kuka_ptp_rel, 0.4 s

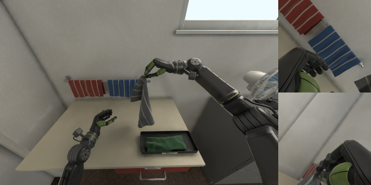R joints 81 36 -59 75 141 -55 -57, 553 -38 1179, 9 74 -66, 8 66 75, 0, tips 14 43 124, 24 53 126, 5 43 124, -13 47 122, -27 49 109. L joints -9 9 0 126 29 -29 72, 487 159 961, 62 -78 -4, -78 -62 -1, 46, tips 15 -16 124, 21 -78 126, 4 -77 125, -13 -78 121, -27 -80 109. Torso joints 393. Base. Head 0 34. Camera 111 -1 1380, 82 0 -57, 0 -100 0

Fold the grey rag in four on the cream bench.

R: PTP_REL {A1 0.40, A2 -2.88, A3 0.94, A4 -5.48, A5 1.67, A6 -6.54, A7 -3.05}
L: PTP_REL {A1 0.01, A2 -1.69, A3 -0.15, A4 -0.86, A5 -1.68, A6 2.38, A7 0.73}
L: GRIP(46.2)
